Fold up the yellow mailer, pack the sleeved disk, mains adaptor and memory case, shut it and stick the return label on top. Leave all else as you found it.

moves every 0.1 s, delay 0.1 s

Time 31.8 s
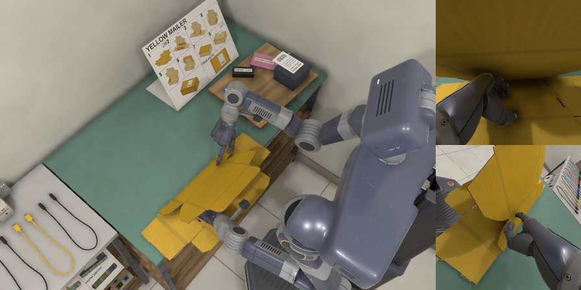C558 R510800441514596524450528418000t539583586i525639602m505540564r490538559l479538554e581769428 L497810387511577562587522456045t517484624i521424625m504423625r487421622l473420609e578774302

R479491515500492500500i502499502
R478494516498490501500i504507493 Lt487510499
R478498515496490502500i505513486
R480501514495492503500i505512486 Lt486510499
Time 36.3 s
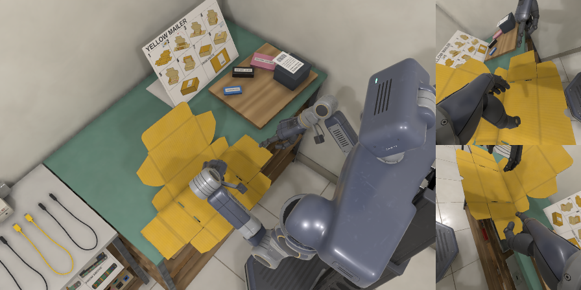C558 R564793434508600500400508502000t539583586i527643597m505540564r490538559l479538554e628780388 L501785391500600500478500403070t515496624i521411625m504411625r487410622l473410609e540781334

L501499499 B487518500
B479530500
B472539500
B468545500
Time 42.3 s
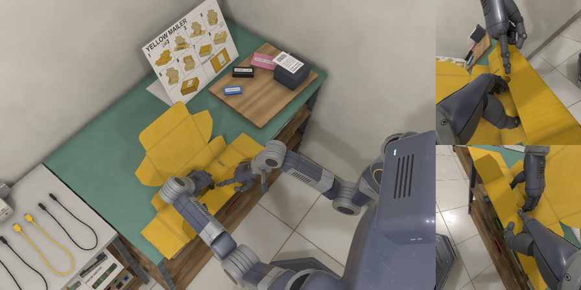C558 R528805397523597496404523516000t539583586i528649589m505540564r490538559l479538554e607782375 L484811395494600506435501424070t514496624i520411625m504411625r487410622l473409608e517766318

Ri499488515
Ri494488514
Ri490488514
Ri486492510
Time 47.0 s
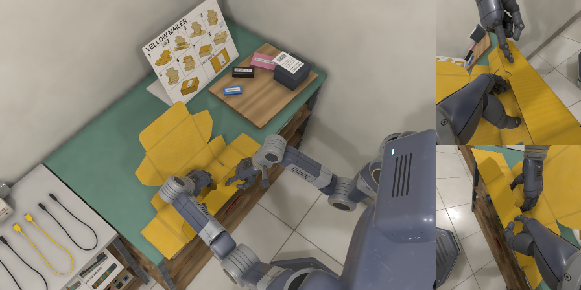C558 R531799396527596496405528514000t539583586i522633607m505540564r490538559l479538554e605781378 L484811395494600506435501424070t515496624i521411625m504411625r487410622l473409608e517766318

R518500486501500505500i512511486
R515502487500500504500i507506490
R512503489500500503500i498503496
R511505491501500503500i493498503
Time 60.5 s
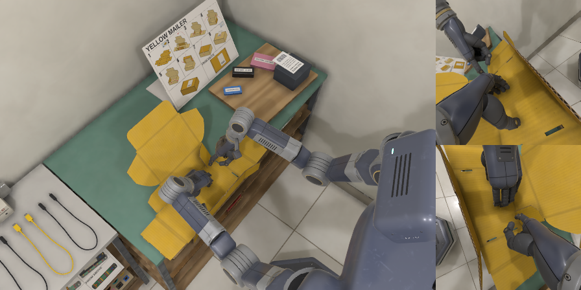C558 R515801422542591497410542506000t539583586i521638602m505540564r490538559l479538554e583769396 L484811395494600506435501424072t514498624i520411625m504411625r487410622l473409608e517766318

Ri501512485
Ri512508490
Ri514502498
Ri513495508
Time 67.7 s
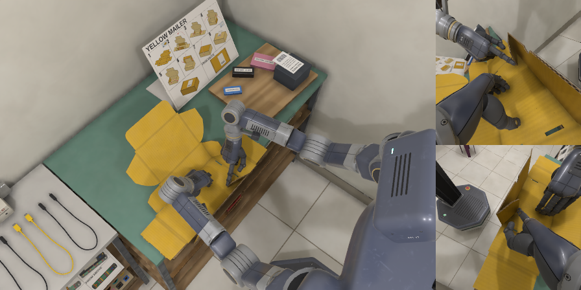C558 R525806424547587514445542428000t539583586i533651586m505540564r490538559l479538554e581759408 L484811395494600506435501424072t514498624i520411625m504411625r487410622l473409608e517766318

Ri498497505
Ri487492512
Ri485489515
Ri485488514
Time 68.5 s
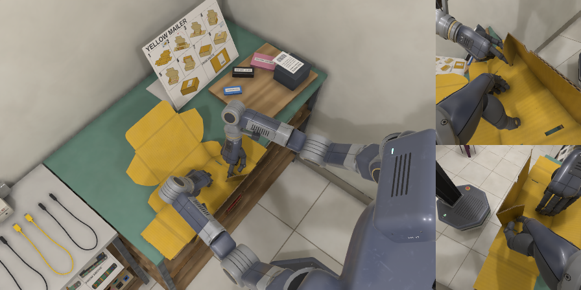C558 R525806424547587514445542428000t539583586i515634606m505540564r490538559l479538554e581759408 L484811395494600506435501424072t514498624i520411625m504411625r487410622l473409608e517766318

Ri514512488
Ri515509488
Ri513503493
Ri508504493
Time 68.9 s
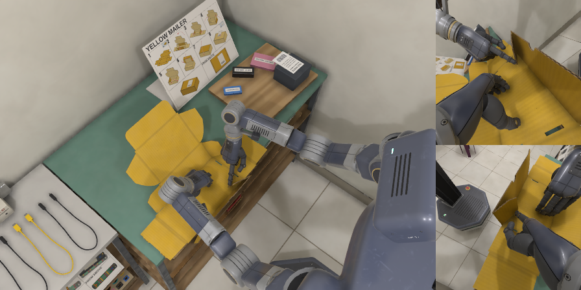C558 R525806424547587514445542428000t539583586i533645595m505540564r490538559l479538554e581759408 L484811395494600506435501424072t514498624i520411625m504411625r487410622l473409608e517766318

Ri498505493
Ri487506493
Ri487505493
Ri487504494
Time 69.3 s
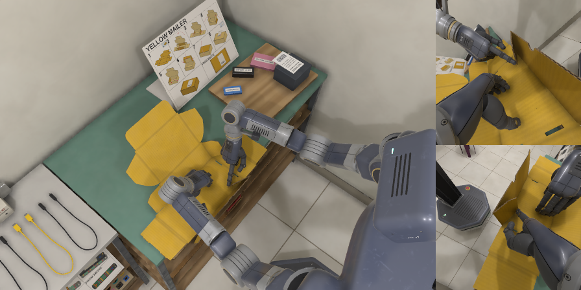C558 R525806424547587514445542428000t539583586i528649589m505540564r490538559l479538554e581759408 L484811395494600506435501424072t514498624i520411625m504411625r487410622l473409608e517766318

Ri491501498
Ri497497504
Ri506491512
Ri512488516
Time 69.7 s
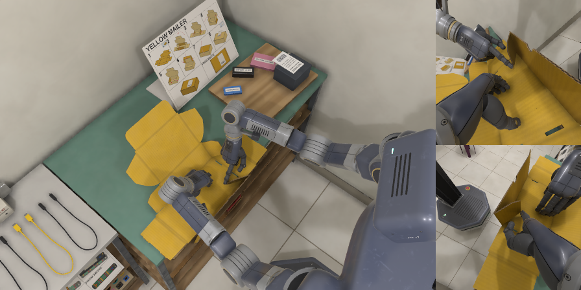C558 R525806424547587514445542428000t539583586i518650588m505540564r490538559l479538554e581759408 L484811395494600506435501424072t514498624i520411625m504411625r487410622l473409608e517766318

Ri512487515
Ri512488512
Ri509493506
Ri503503497
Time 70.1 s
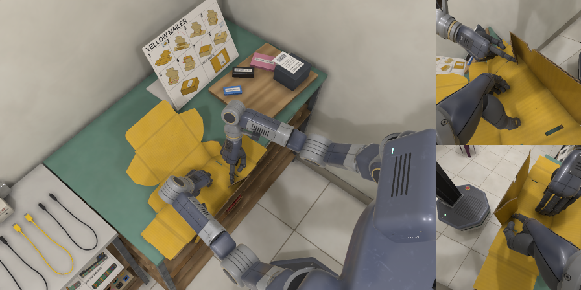C558 R525806424547587514445542428000t539583586i533634606m505540564r490538559l479538554e581759408 L484811395494600506435501424072t514498624i520411625m504411625r487410622l473409608e517766318

Ri493506494
Ri488507493
Ri487506493
Ri487507490
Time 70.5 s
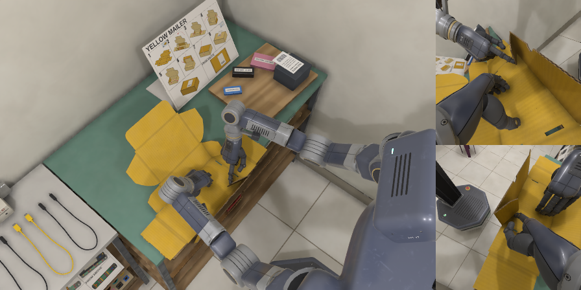C558 R525806424547587514445542428000t539583586i525640601m505540564r490538559l479538554e581759408 L484811395494600506435501424072t514498624i520411625m504411625r487410622l473409608e517766318

Ri493508489
Ri502507490
Ri514504496
Ri513498504
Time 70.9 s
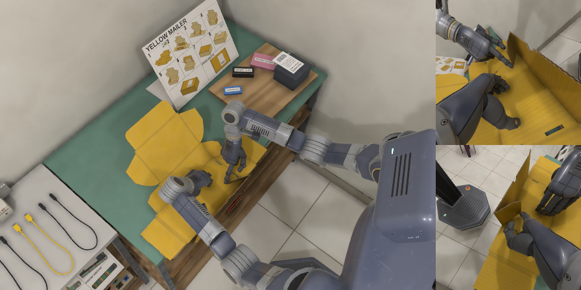C558 R525806424547587514445542428000t539583586i519649589m505540564r490538559l479538554e581759408 L484811395494600506435501424072t514498624i520411625m504411625r487410622l473409608e517766318

Ri513493510
Ri512487514
Ri509486515
Ri504487515
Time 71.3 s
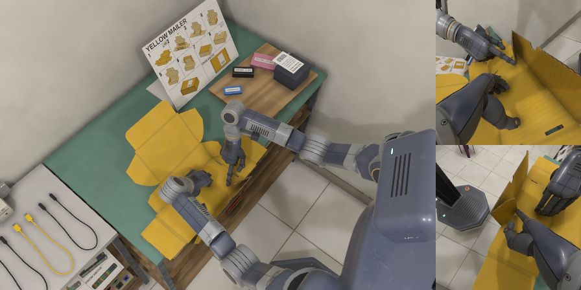C558 R524806423547587514444541428000t539583586i533647592m505540564r490538559l479538554e581759407 L484811395494600506435501424071t514497624i520411625m504411625r487410622l473409608e517766318

Ri497487514
Ri491489513
Ri486492509
Ri487492508
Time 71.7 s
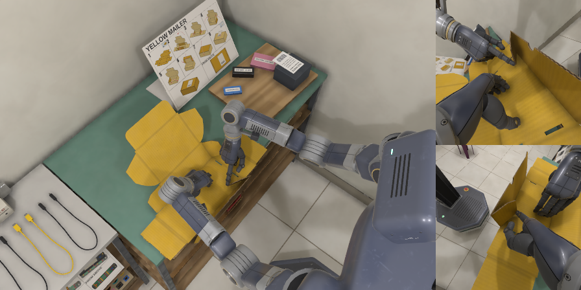C558 R524805423546588513444541428000t539583586i526645595m505540564r490538559l479538554e581759407 L484811395494600506435501424071t514497624i520411625m504411625r487410622l473409608e517766318

Ri494494506
R503502502501499498500i505495506
R503502501i513496505
Ri513496505
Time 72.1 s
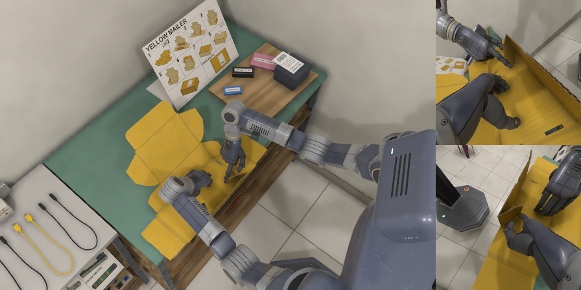C558 R524806424547587513444541428000t539583586i517645594m505540564r490538559l479538554e581759408 L484811395494600506435501424071t514497624i520411625m504411625r487410622l473409608e517766318

Ri513494506
Ri512491509
Ri512487512
Ri509486514
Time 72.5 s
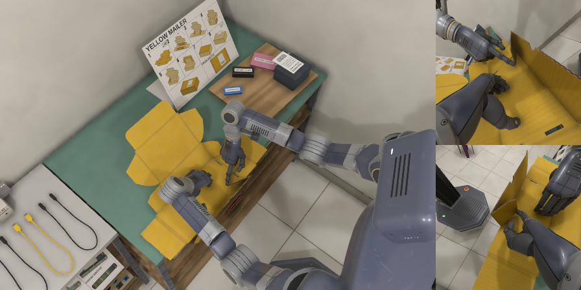C558 R524806423547587513444541428000t539583586i530647592m505540564r490538559l479538554e581759407 L484811395494600506435501424071t514497624i520411625m504411625r487410622l473409608e517766318

Ri504487514
Ri498488513
Ri492487514
R502499503i488487513
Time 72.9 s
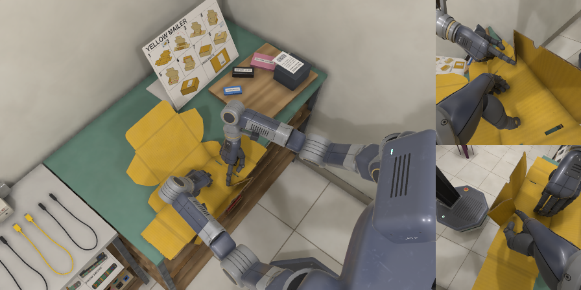C558 R524806423547587513443541428000t539583586i531646594m505540564r490538559l479538554e581759407 L484811395494600506435501424071t514497624i520411625m504411625r487410622l473409608e517766318

R500496504i488487513
R499494505i495486513
R498494505i504496505
R498493506i513508493
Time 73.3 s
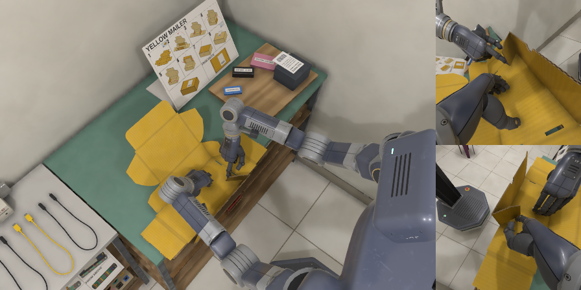C558 R524803425548587514444542428000t539583586i518632607m505540564r490538559l479538554e580758408 L484811395494600506435501424072t514498624i520411625m504411625r487410622l473409608e517766318

R498493506i515512488
R499496505i515509489
Ri510507489
R500500500i501506492
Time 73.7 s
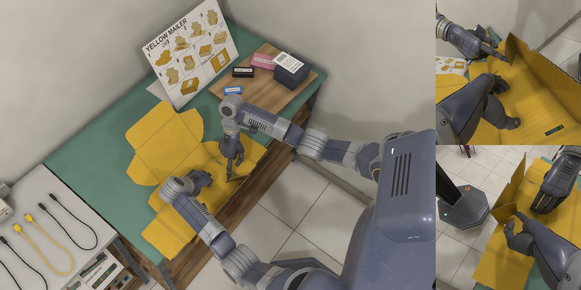C558 R523801427548587514445542428000t539583586i536644596m505540564r490538559l479538554e578755410 L484811395494600506435501424072t514498624i520411625m504411625r487410622l473409608e517766318

Ri490505494
R500500500i486501499
R504498507502500503500i486497503
R510497516505500507500i496495506
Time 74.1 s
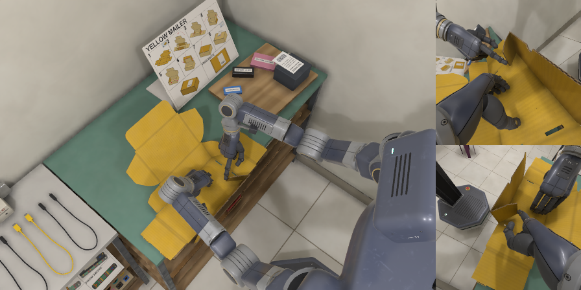C558 R523801428547587515445542428000t539583586i525648591m505540564r490538559l479538554e578755410 L484811395494600506435501424072t514498624i520411625m504411625r487410622l473409608e517766318

R515498521506501510500i502496505
R518499520505502511500i509495508
R521501517504503510500i513495508
R524503514504504508500i513493509
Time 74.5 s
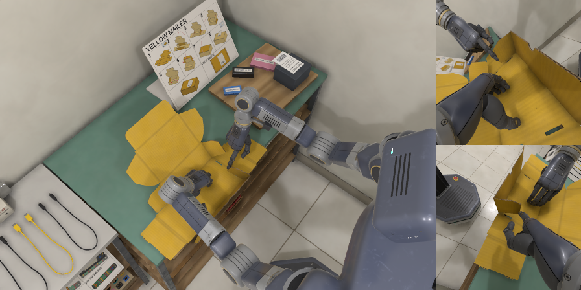C558 R528800436533592520436538433000t539583586i522648591m505540564r490538559l479538554e588761410 L484811395494600506435501424071t514498624i520411625m504411625r487410622l473409608e517766318

R527504511502505506500i512489513e528515494
R529504507500506506500i513493507
R530504503498508505500i513499500
R530504500497509504500i514503494
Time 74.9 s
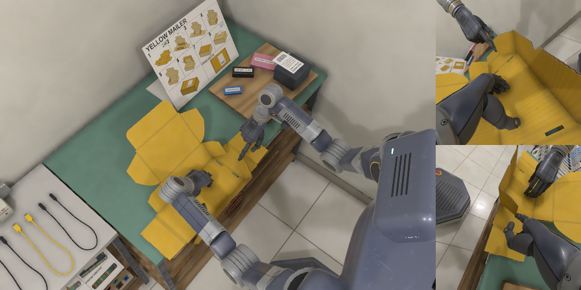C558 R540800442523596518423530443000t539583586i527640602m505540564r490538559l479538554e600768407 L484811395494600506435501424072t513498624i521411625m504411625r487410622l473409608e517767318

R520503499498505502500i509504493
R507501499499501500500i501505493
Ri492505493
R499500499i487503496
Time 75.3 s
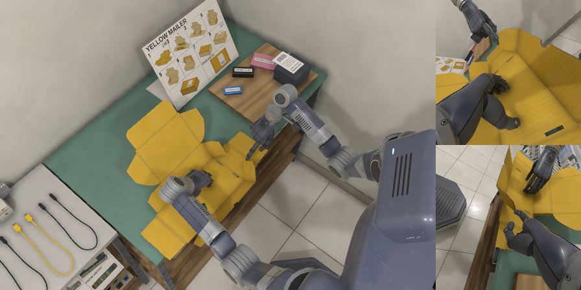C558 R546801441521597514418525448000t539583586i534645593m505540564r490538559l479538554e606772402 L484811395494600506435501424072t513498624i521411625m504411625r487410622l473409608e517766318

R500500499i487499502
Ri497497505
Ri503497505
Ri505498503
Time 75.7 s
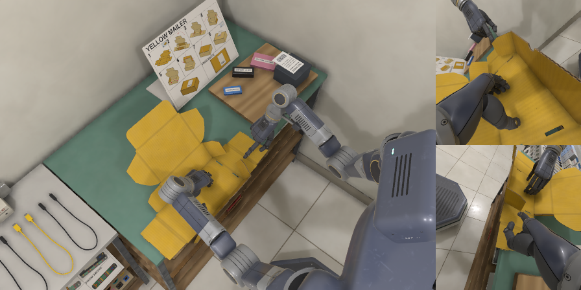C558 R546801441522597514419526448000t539583586i523645595m505540564r490538559l479538554e606772402 L484811395494600506435501424072t513498624i521411625m504411625r487410622l473409608e517766318

hold
hold
R513500482499507503500
R527499464498515506500
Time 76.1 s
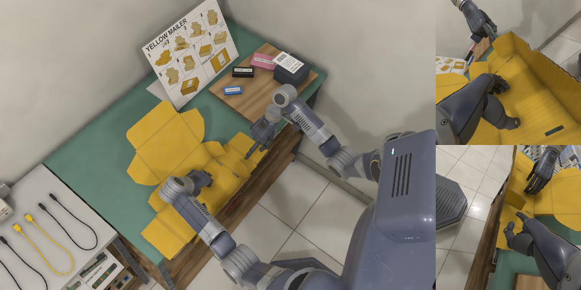C558 R547801440521597514418525449000t539583586i526644596m505540564r490538559l479538554e606772403 L484811395494600506435501424072t513498624i521411625m504411625r487410622l473409608e517766318

R532499457497518506500
R527500457497518506500
R515502460497517505500
R502504461498516503500
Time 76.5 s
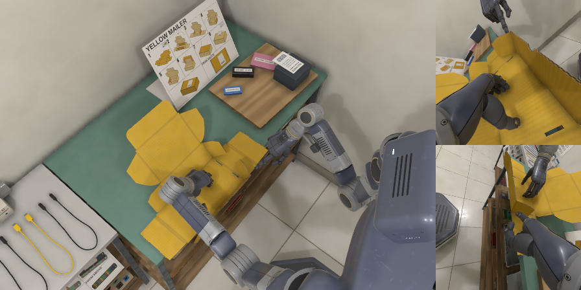C558 R559801422513599505405514472000t539583586i527644596m505540564r490538559l479538554e614781379 L484811395494600506435501424072t513498624i520411625m504411625r487410622l473409608e517766318

R492506462499516502500
R486506463499515502500
R484506466500514502500
R483504471500513502500
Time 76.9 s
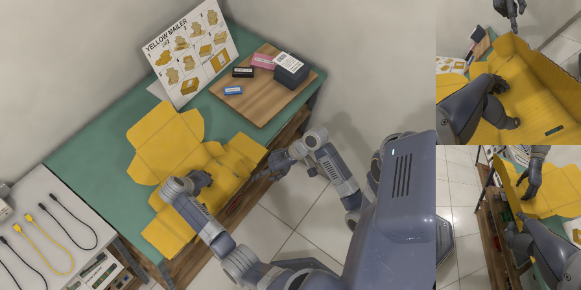C558 R555803405510599501401510494000t539583586i527644597m505540564r490538559l479538554e616783358 L484811395494600506435501424071t513498624i521411625m504411625r487410622l473409608e517766318

R483500482500509501500
R483497495500506501500
R484496505
R486496509
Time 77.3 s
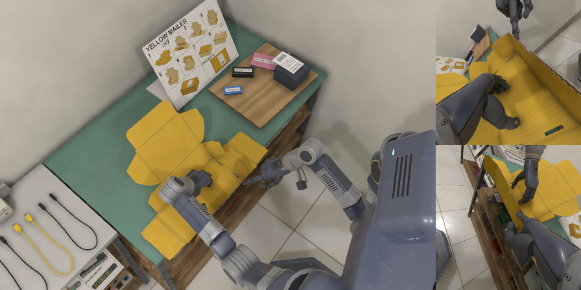C558 R548803399509600500401509507000t539583586i527643597m505540564r490538559l479538554e619782352 L484811395494600506435501424071t513497624i521411625m504411625r487410622l473409608e517766318

R491497507i500500499
Ri500501498
Ri499502497
Ri499503496
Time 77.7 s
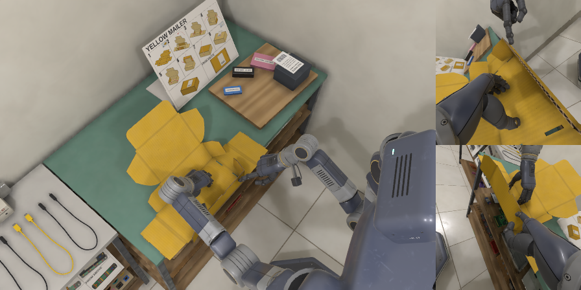C558 R545802401509600500401509507000t539583586i527643597m505540564r490538559l479538554e618783358 L484811395494600506435501424071t513497624i521411625m504411625r487410622l473409608e517766318

Ri498503496
Ri498503497
Ri497501500
Ri497499503
Ri497499501
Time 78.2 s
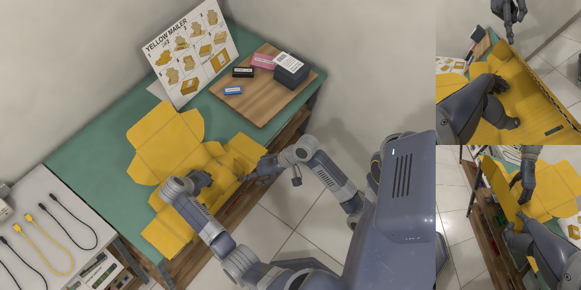C558 R545802401509600500401509507000t539583586i527643597m505540564r490538559l479538554e618783358 L484811395494600506435501424071t513497624i521411625m504411625r487410622l473409608e517766318

hold
Ri499505493
Ri502505494
Ri503505494
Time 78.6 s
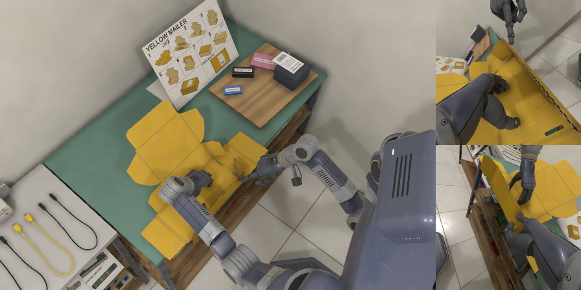C558 R545802401508600500401508507000t539583586i525641600m505540564r490538559l479538554e618783358 L484811395494600506435501424071t513497624i521411625m504411625r487410622l473409608e517766318

R501501499i504505494
R502501497i503505493
R503501497i502504493
R503501498i499499500
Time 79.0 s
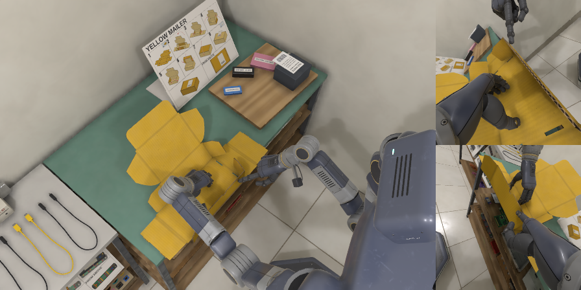C558 R546802401508600500401508507000t539583586i529647593m505540564r490538559l479538554e618782357 L484811395494600506435501424071t513497624i521411625m504411625r487410622l473409608e517766318

R503501498i498496505
R505502496i498496505
R508503494
R507503494
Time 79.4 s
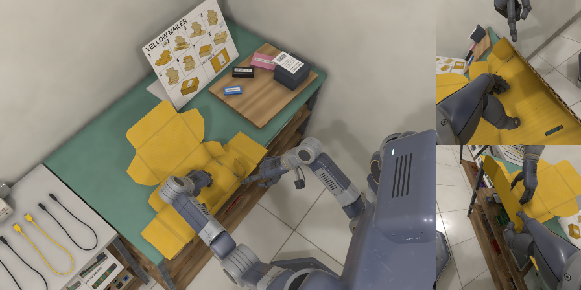C558 R548803399508600500401508507000t539583586i527644596m505540564r490538559l479538554e619782354 L484811395494600506435501424071t513497624i521411625m504411625r487410622l473409608e517766318

hold
hold
hold
hold
R502483506500494501500t501484517i497483516m500498516r500497515l502496512
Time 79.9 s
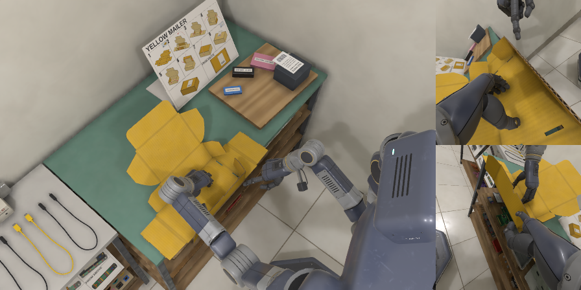C558 R549803398508600500401508507000t539583586i527643596m505540564r490538559l479538554e619781350 L484811395494600506435501424071t513497624i521411625m504411625r487410622l473409608e517766318

R503465513500488502500t486440538i494449528m499524553r498518552l500504539
R498462517500486503500t479422535i495458524m499556557r495550559l496531553
R490468518499485502500t482442520r498552540l495558538
R477477520499484502500t487466503i499492503l496548513
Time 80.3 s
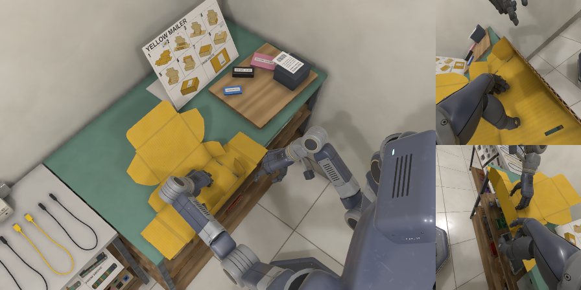C558 R549792403505600501400505493033t529534622i522602623m505560616r488553610l478542596e616783363 L484811395494600506435501424071t513497624i521411625m504411625r487410622l473409608e517766318

R466484523500483503500t493486499r501517501l496528497e485487562
R461488524500482503500t495493499r500510500l499511497
R460489524500482503500
R458491523501482503500
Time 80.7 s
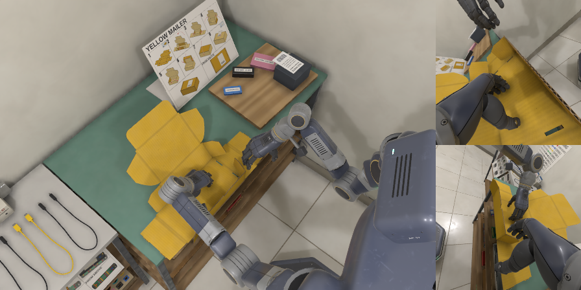C558 R536784412502600502405502468080t516500625i521595625m504594625r488593622l473593607e609778390 L484811395494600506435501424071t513498624i521411625m504411625r487410622l473409608e517766318

R458493524501482503500
R458497524502482503500
R458502523502481504500
R457506522503481503500
